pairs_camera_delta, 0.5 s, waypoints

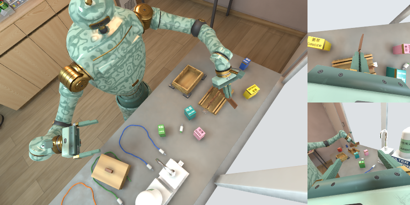R -230 133 624, 97 -22 8, 23 87 -43, 110. L 375 -38 794, 38 78 49, -88 47 -6, 3. Base. Camera 870, -17 -43 -89

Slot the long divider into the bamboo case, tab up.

R: position x=+0 y=+0 z=+0 rotation rx=-0.1 ry=+0.0 rz=+0.0 | L: position x=-19 y=-46 z=+25 rotation rx=-7.2 ry=-18.0 rz=-36.1 grip=-3
